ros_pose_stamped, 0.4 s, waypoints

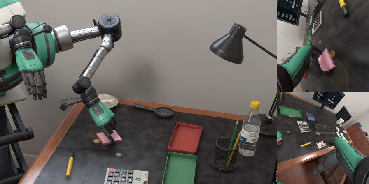R 468 45 274, 0 0 -100, 100 0 0, 96, tips 15 -12 123, 21 106 124, 4 106 125, -13 107 122, -28 104 102. L 494 315 13, 6 42 -90, -99 12 -1, 47, tips 13 -5 124, 15 -90 125, 6 -45 63, -11 -43 56, -22 -42 51. Camera 1802 -448 986, -73 50 -46, 55 84 4
right_pose: {position: {x: 0.4684, y: 0.0450, z: 0.2742}, orientation: {x: 0.707, y: 0.707, z: 0.000, w: 0.000}}
right_gripper: {position: 0.0960}
right_thumb: {thumb_x: 0.0149, thumb_y: -0.0120, thumb_z: 0.1231}
right_index: {index_x: 0.0211, index_y: 0.1056, index_z: 0.1242}
right_middle: {middle_x: 0.0039, middle_y: 0.1063, middle_z: 0.1253}
right_ring: {ring_x: -0.0126, ring_y: 0.1067, ring_z: 0.1216}
right_little: {little_x: -0.0282, little_y: 0.1043, little_z: 0.1022}
left_pose: {position: {x: 0.4937, y: 0.3146, z: 0.0134}, orientation: {x: -0.646, y: 0.731, z: 0.142, w: 0.167}}
left_gripper: {position: 0.0474}
left_thumb: {thumb_x: 0.0129, thumb_y: -0.0047, thumb_z: 0.1243}
left_index: {index_x: 0.0147, index_y: -0.0896, index_z: 0.1252}
left_middle: {middle_x: 0.0061, middle_y: -0.0446, middle_z: 0.0628}
left_ring: {ring_x: -0.0105, ring_y: -0.0428, ring_z: 0.0556}
left_little: {little_x: -0.0222, little_y: -0.0416, little_z: 0.0507}

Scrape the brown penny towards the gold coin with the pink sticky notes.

right_pose: {position: {x: 0.4683, y: 0.0451, z: 0.2746}, orientation: {x: 0.707, y: 0.707, z: 0.000, w: 0.000}}
left_pose: {position: {x: 0.4925, y: 0.3033, z: 0.0119}, orientation: {x: -0.649, y: 0.729, z: 0.143, w: 0.164}}
left_gripper: {position: 0.0321}
left_thumb: {thumb_x: 0.0176, thumb_y: -0.0291, thumb_z: 0.1231}
left_index: {index_x: 0.0168, index_y: -0.0661, index_z: 0.1240}
left_middle: {middle_x: 0.0061, middle_y: -0.0441, middle_z: 0.0634}
left_ring: {ring_x: -0.0108, ring_y: -0.0430, ring_z: 0.0554}
left_little: {little_x: -0.0218, little_y: -0.0415, little_z: 0.0505}
